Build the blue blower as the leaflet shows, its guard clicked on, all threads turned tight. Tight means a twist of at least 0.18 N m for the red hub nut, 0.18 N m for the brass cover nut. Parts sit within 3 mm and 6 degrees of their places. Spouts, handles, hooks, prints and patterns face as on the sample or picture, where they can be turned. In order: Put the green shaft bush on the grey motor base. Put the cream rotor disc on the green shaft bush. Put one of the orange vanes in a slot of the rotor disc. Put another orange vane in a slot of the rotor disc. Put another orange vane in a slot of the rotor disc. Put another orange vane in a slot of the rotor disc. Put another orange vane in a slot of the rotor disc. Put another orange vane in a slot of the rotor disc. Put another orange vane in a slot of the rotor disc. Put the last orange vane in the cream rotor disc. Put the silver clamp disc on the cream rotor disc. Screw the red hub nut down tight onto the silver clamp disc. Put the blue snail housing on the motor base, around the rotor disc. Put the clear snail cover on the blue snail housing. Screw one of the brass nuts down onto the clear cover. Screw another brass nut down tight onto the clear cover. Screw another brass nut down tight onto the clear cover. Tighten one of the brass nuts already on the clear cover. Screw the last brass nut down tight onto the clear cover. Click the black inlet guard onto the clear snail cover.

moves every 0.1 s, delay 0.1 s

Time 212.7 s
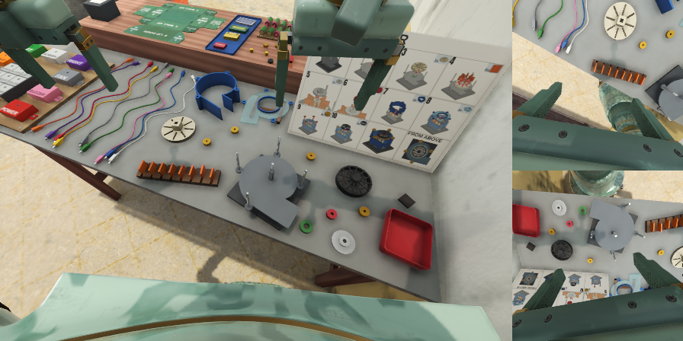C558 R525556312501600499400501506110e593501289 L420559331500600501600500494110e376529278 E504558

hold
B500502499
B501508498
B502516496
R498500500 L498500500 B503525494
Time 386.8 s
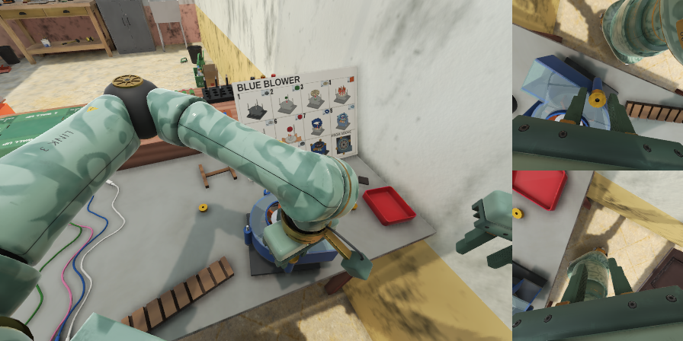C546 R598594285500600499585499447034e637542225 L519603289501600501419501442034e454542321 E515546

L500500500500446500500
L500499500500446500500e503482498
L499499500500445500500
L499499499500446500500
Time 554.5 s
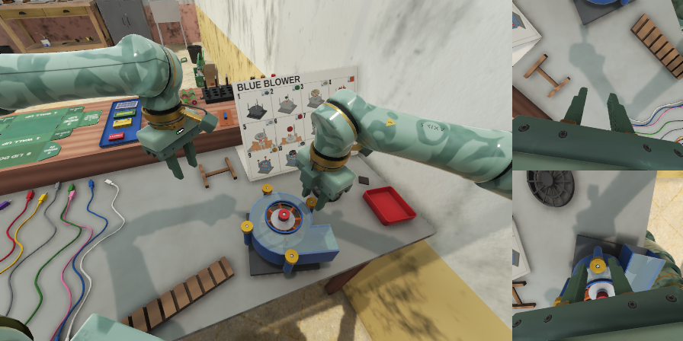C546 R533600319500600500553500415034e596546283 L460585330500600501451501413033e393531304 E515546

R524509534500499500500
R532522544500498500500
R535531547500498500500
R533534545501498500500
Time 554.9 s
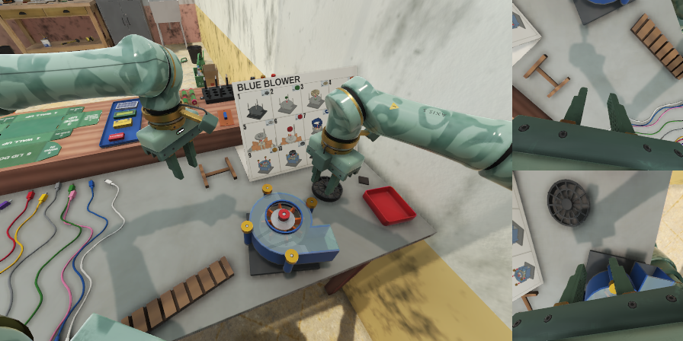C546 R543602333500600499554499416037e595546283 L460585330500600501451501413033e393531304 E515546

R529533540
R524531533501499499500
R516522521501499499500
R509513512
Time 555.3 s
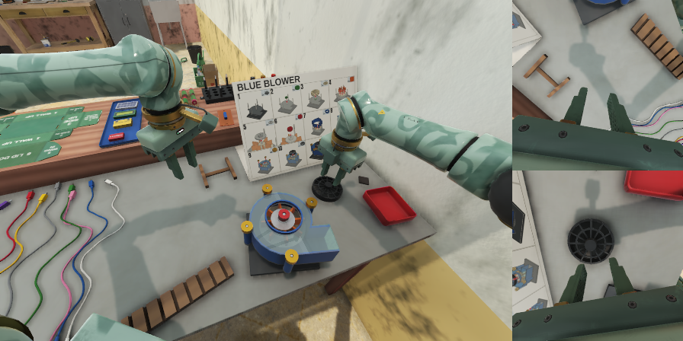C546 R555617351500600498556499417037e586552287 L460585330500600501451501413033e393531303 E515546

R504506505
hold
hold
hold
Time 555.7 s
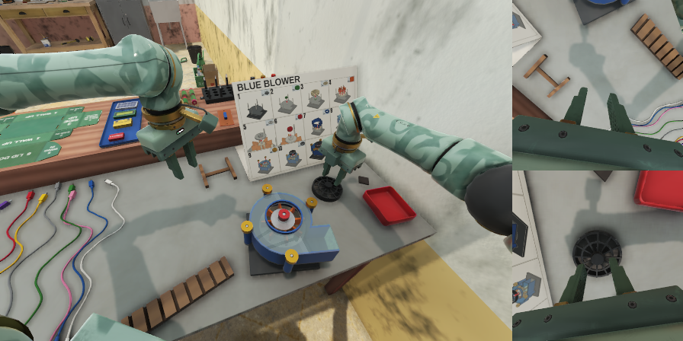C546 R558620354500600499556499417037e583554287 L460585330500600501451501413033e393531304 E515546

R500507500
R499515500
R499518499
R500516499
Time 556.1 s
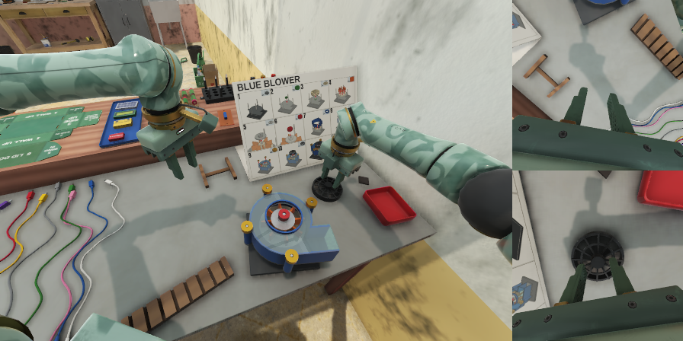C546 R558625354500600499556499417037e582556287 L460585330500600501451501413033e393531304 E515546

R500511500
R499506500
R500503499
hold
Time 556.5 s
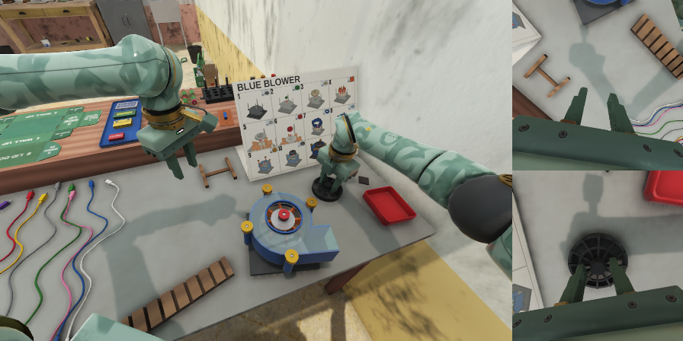C546 R557629354500600499556499417037e580559287 L460585330500600501451501413033e393531304 E515546

hold
R500500500500499500463
hold
R500500499500500500500
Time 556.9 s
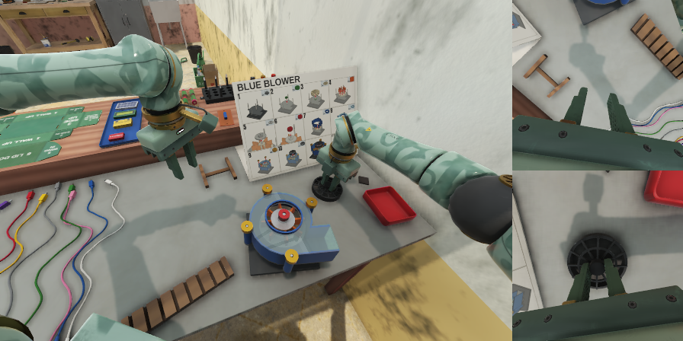C546 R558629355500600500557500418022e580559287 L460585330500600501451501413033e393531304 E515546

hold
hold
R500500500
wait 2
R500487499
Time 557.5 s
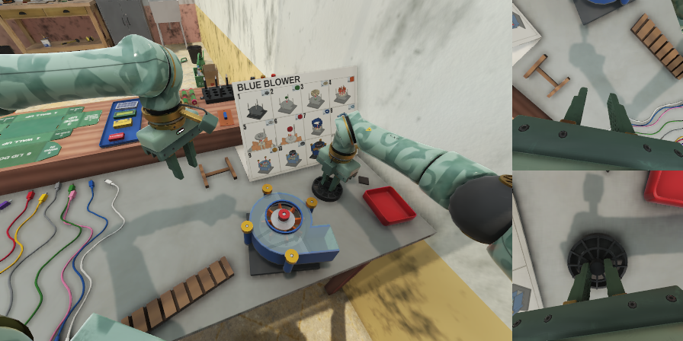C546 R558629354500600500556500417022e580559287 L460585330500600501451501413033e393531304 E515546

R499472498
R494456494500501500500
R489447488500502500500
R480446479499503501500
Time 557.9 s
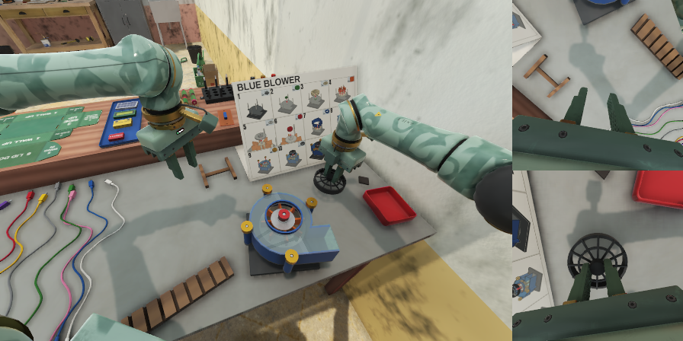C546 R556615353500600500556500417022e585553287 L460585330500600501451501413033e393531303 E515546

R472451471499504501500e514478496
R465459465499506500500
R462469461499506500500
R458477457499506500500
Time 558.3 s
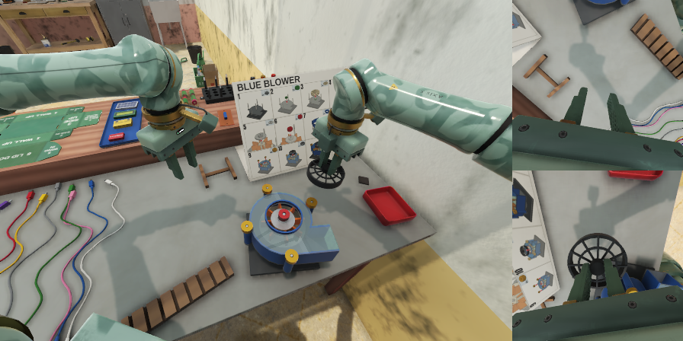C546 R544596340500600500550500413022e591543285 L460585330500600501451501413033e393531304 E515546

R456483454499507500500
R455491454499507501500
R456497455499507501500
R464504463499506501500
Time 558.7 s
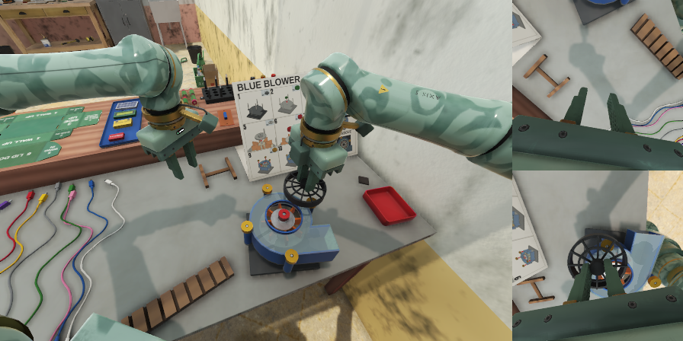C546 R525590320500600500541500409022e590540286 L460585330500600501451501413033e393531304 E515546

R473510472499504500500
R485512485
R494511494500501501500
R499506499
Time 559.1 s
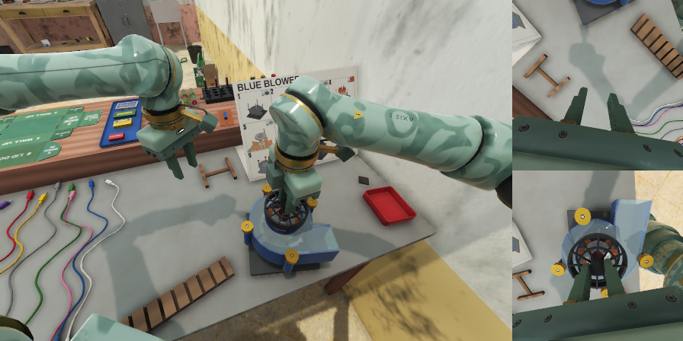C546 R516594311501600499536499407022e585544288 L460585330500600501451501413033e393531304 E515546

R500502499500500500500
hold
hold
R500503500
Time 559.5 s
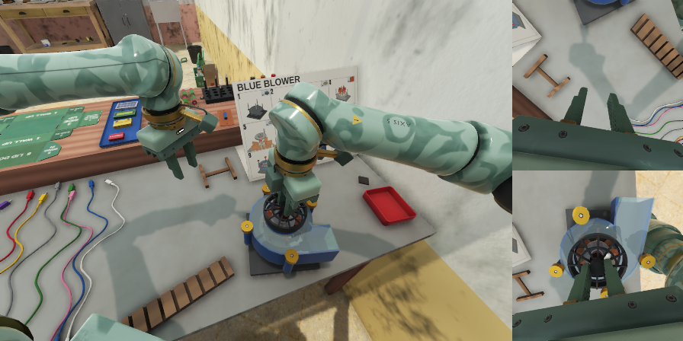C546 R516595310500600500536500407022e585546288 L460585330500600501451501413033e393531304 E515546

R500506500
R500505500
R500503499
R500503499
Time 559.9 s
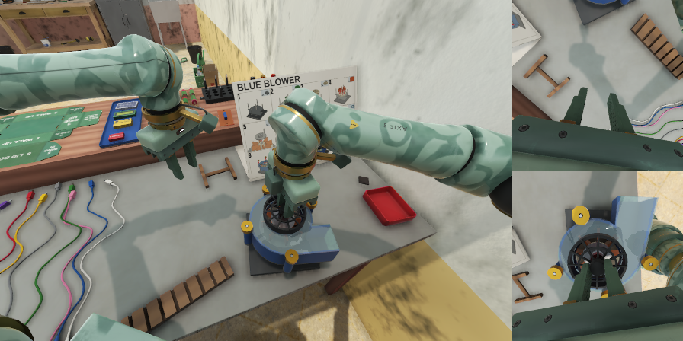C546 R516597310500600499536499407022e585547288 L460585330500600501451501413033e393531304 E515546

R500503500
R500503500
R499504499
R500503499
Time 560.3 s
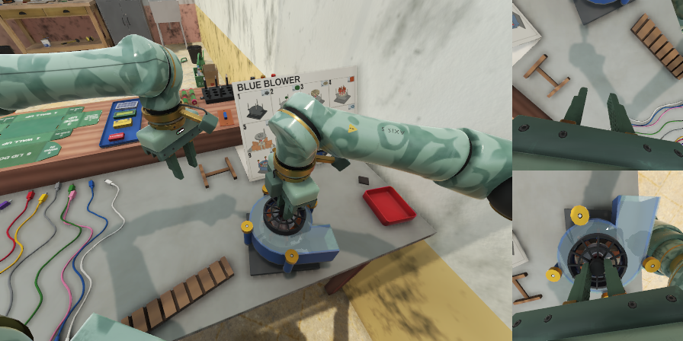C546 R516599310500600499536499407022e585548288 L460585330500600501451501413033e393531304 E515546

hold
hold
R500503500
R500507500
R500511500
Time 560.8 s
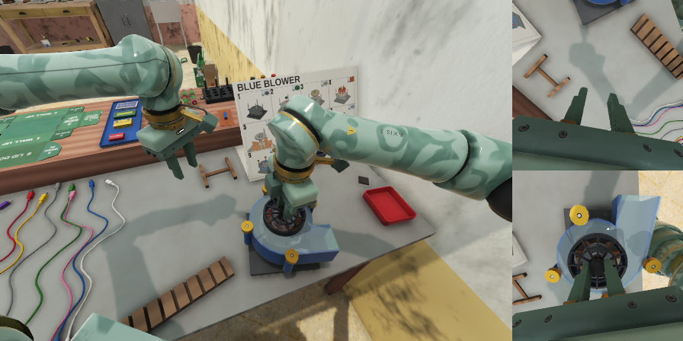C546 R516599311500600500536500407022e585549288 L460585330500600501451501413033e393531304 E515546

R500514500
R500516499
R500518499
R500519499
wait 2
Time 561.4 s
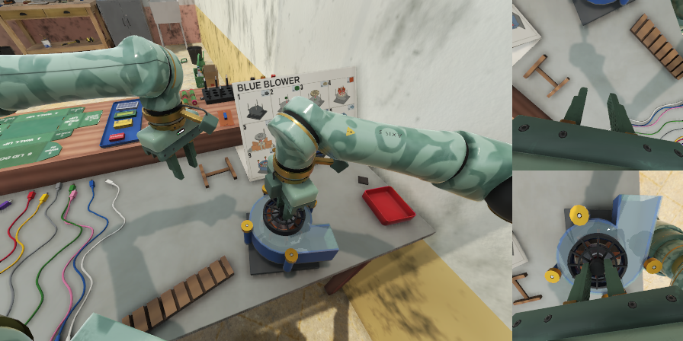C546 R516600311500600500536500407022e584549288 L460585331500600501451501413033e393532304 E515546

R500513499
R500507499
R500503499
R500500499
R500499499
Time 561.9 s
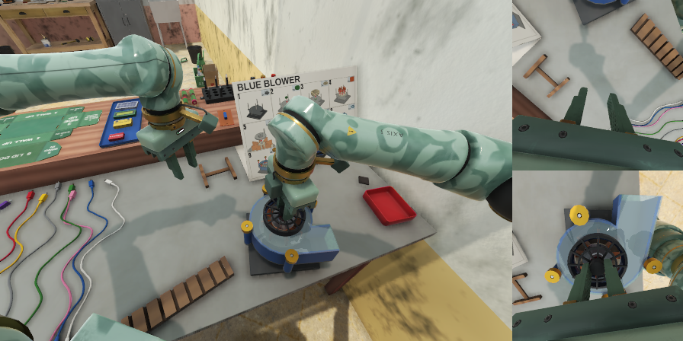C546 R516599310500600500536500407022e585548288 L460585330500600501451501413033e393531304 E515546

R500498499
hold
hold
R500498499500500500510
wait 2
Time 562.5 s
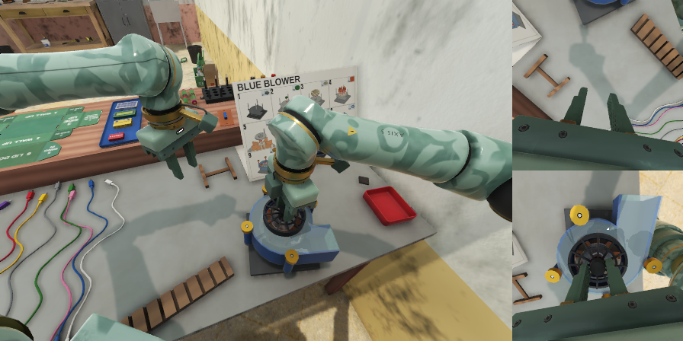C546 R516599310500600500536500407032e585548287 L460585330500600501451501413033e393531303 E515546

R500500500
R500494500
R500483499
R507475494
